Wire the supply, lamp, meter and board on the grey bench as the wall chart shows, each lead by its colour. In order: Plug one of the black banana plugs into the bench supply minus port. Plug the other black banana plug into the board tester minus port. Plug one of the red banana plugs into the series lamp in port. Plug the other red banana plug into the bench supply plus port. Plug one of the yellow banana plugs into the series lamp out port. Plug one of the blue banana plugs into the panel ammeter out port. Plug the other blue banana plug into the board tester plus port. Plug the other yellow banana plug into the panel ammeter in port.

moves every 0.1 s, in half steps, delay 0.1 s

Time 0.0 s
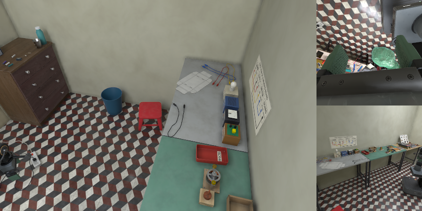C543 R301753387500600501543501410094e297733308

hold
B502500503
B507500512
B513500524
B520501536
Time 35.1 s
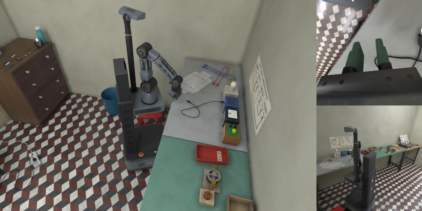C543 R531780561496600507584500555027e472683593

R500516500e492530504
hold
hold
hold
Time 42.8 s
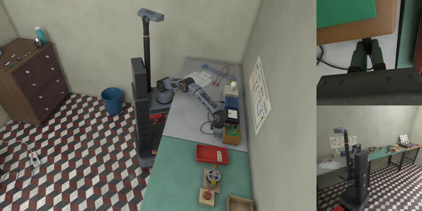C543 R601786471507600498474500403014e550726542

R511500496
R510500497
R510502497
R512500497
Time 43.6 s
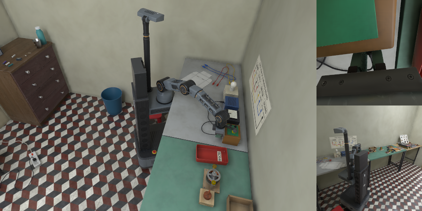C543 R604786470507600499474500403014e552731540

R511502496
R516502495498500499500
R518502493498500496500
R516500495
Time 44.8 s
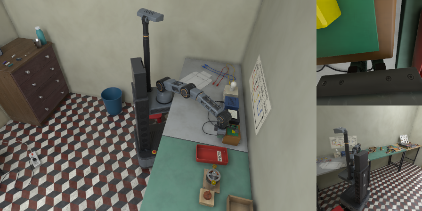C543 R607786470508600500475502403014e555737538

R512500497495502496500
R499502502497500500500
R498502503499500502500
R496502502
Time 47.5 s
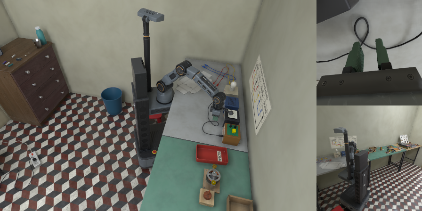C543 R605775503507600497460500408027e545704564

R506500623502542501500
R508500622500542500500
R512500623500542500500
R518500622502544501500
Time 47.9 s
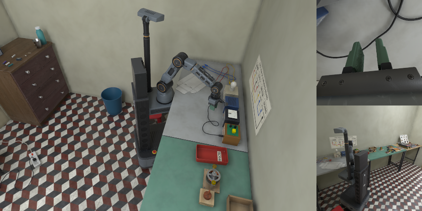C543 R606775533506600494431500428027e539696578

R527502619502544501500
R537502616502542501500
R545502615502542501500
R551502614500542500500
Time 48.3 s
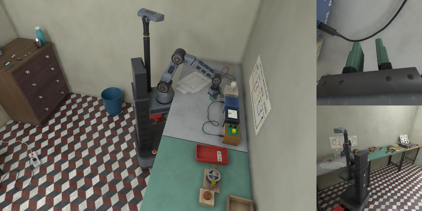C543 R612775560503600493411500454027e537694588

R553502611500542500500
R553504611501544498500
R553504611501544498500
R553502611502542501500
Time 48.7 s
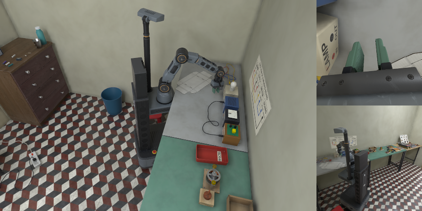C543 R623776584501600492401500485027e543695594

R555502613502542501500
R555504613501538498500
R553508611501532498500
R549514608500526500500
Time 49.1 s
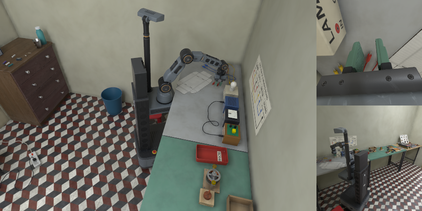C543 R635776609499600493401500515027e554701601

R541524597500516500500
R530530579500510500500
R518526552
R511518529
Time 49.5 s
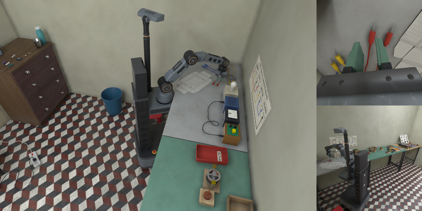C543 R642781628498600492403500526027e564710610

R504508511
hold
hold
hold
R500506500501504498500
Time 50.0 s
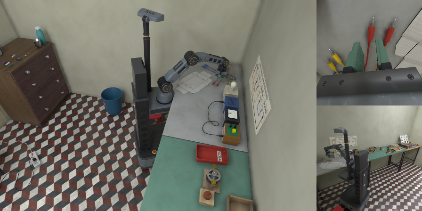C543 R643783631498600493403500526027e565712612

R500514500501512498500
R497526500500532500500
R497538500500548500500
R497542500500538500500
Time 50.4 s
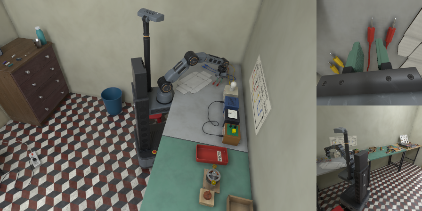C543 R643786631498600494407500538027e566712612

R498540499500520500500
R500530500500508500500
R500518500
R500508500
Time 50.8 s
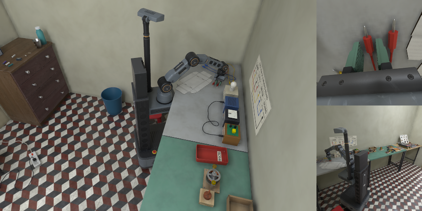C543 R642794631496600494416500555027e568715613

hold
hold
R500500500500500500474
hold
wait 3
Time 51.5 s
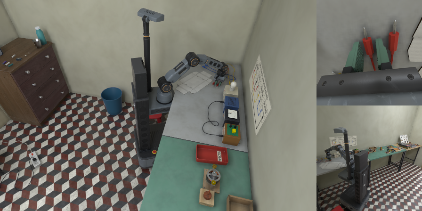C543 R642795631497600494417500555027e568715613

hold
hold
hold
R498494499
R496482495
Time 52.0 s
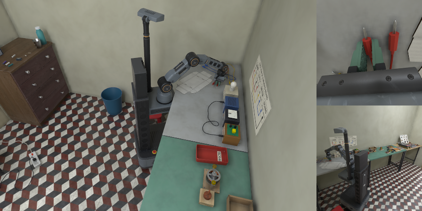C543 R642795631497600494417500555014e568715613

R494464488500494500500
R489444479500486500500
R485440473500468500500
R485454471502446501500
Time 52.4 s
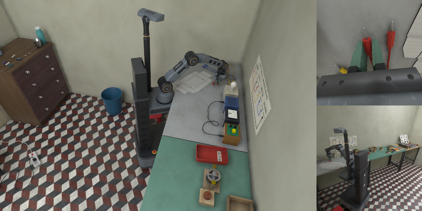C543 R641788628497600494414500551014e565711611

R485468471500434503500
R485478471499430502500
R483484469500428500500
R481488468500428500500
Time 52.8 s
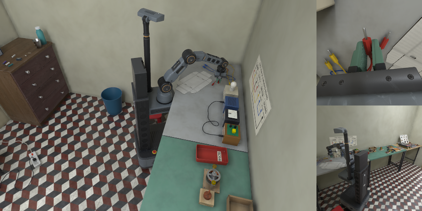C543 R637780622500600493400500506014e559705607

R481492465500428500500
R481496465502428501500
R483498467502428501500
R481500468500428500500
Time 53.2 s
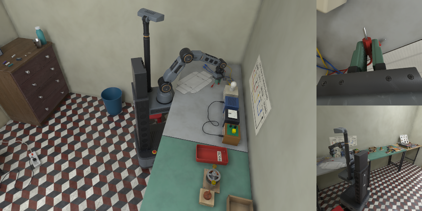C543 R633778614503600494412500453014e553701604

R481502465500428500500
R485504463500428500500
R495514461500436500500
R507530458500448500500
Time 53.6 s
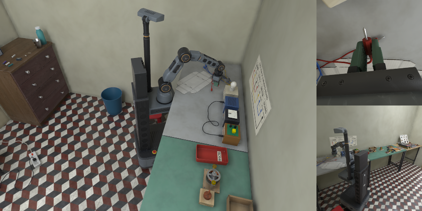C543 R630778608506600497444500417014e548698601

R518536463499466502500
R521528479499486502500
R516518492500496500500
hold
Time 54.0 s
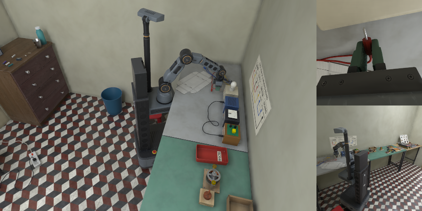C543 R633785599506600498474500403014e553700598

hold
hold
hold
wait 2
R498500499
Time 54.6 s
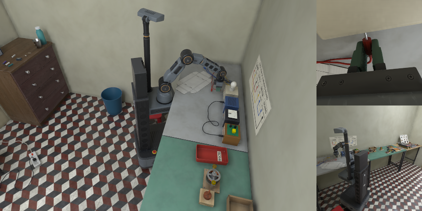C543 R634786599506600498474500403014e554701598

hold
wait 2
R503500500
R506500499
R510500497
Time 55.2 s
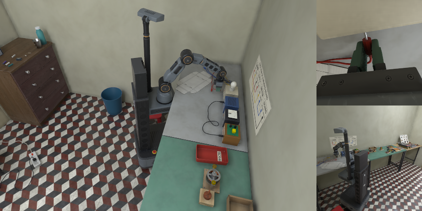C543 R634786599506600498474500403014e554701598

R511500499
R511500499
R510500497
R511500496
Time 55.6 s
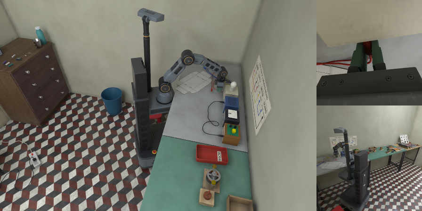C543 R636786599506600498474500403014e556702598

R511500496
R510500497
hold
hold
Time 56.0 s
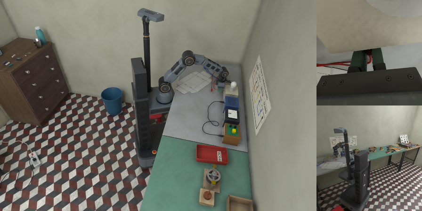C543 R638786598505600498474500403014e557703598

R507496498500500497500
R512496497
R516496495499500494500
R519496495
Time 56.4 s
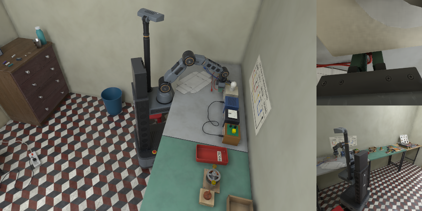C543 R638786598506600498474500403014e558704598

R519494495499500494500
R521494496498500493500
R525492494
R526492495499500492500
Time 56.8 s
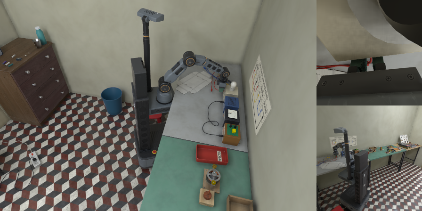C543 R640786597506600498474500403014e559705598

R524492495
hold
hold
R507494498501500496500
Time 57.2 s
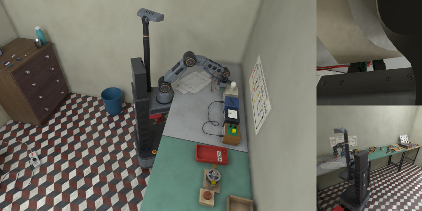C543 R641786597507600498474500403014e560705597

R497496500501500498500
R494496501500500500500
hold
hold
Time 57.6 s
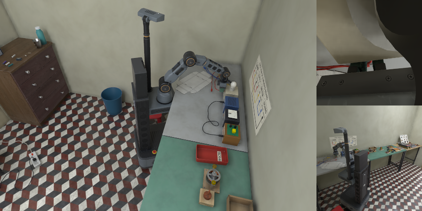C543 R641786597507600498474500403014e559705597

R498498499
hold
hold
hold
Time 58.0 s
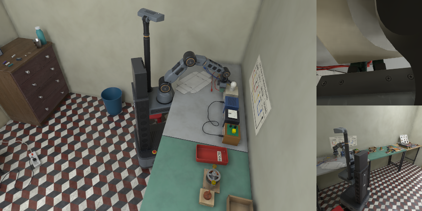C543 R641786597507600498474500403014e560705597

R500500500
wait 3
R500500500500500500513
hold
hold
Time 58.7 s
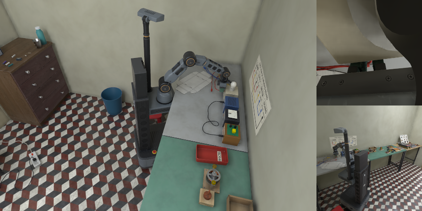C543 R641786597507600498474500403014e560705597

hold
hold
hold
R497496500
R492484501
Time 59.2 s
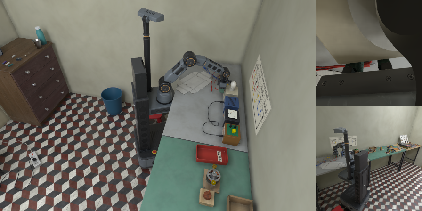C543 R641786597507600498474500403027e560705597

R486470505500502500500
R473460515500512500500
R466460524500528500500
R467478527500554500500
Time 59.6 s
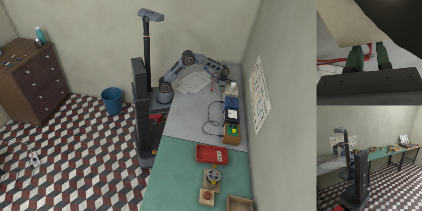C543 R638781599507600498470500405027e555702598

R471500525499576502500
R472512527499586502500
R472514527500590500500
R475514526500590500500
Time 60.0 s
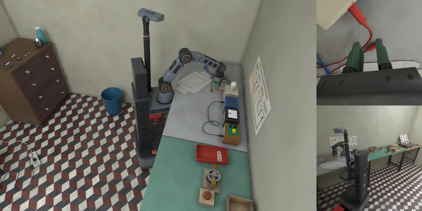C543 R632778604505600495433500426027e550699600

R476514525500584500500
R476512525500560500500
R480510520500538500500
R490506510500518500500
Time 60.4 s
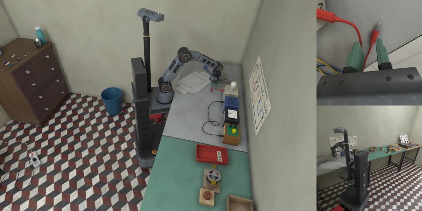C543 R625782610501600493401500484027e549698602

hold
R500500500
hold
R500502500
R500506500500504500500
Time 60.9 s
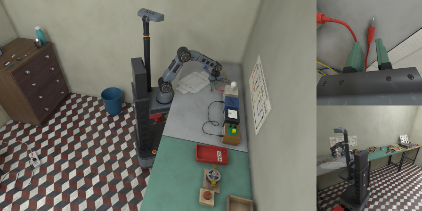C543 R624783612501600493400500492027e548698603

R499514502500514500500
R498528503500536500500
R498538503500550500500
R499542502500538500500
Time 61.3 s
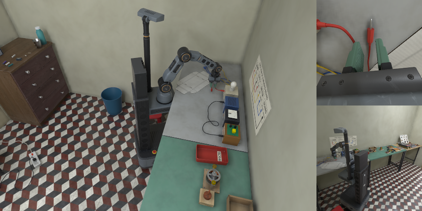C543 R624786612500600493400500506027e550699603

R499538502500520500500
R499528502500508500500
R500518500
hold
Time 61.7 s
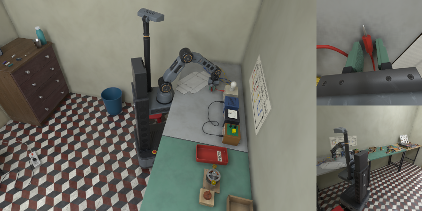C543 R623794612498600493403500525027e553701604

hold
R500500500500500500473
hold
hold
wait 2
